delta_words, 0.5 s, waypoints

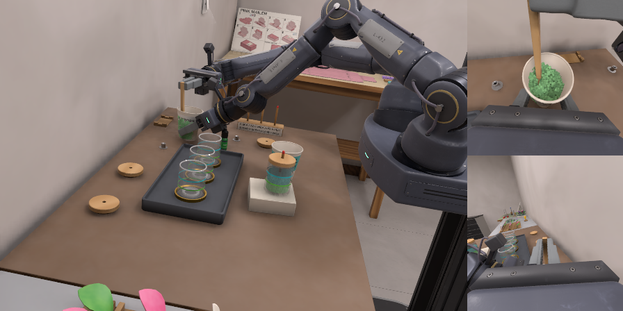R -101 304 1192, -45 4 -89, -89 5 46, 9. L -81 433 1191, -74 59 32, 40 0 92, 52. Base. Camera 462, 5 39 92, 99 -12 0

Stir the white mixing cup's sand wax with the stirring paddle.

R left 1 away 2 tipaway 0 close 9 L right 0 close 3 B500500500
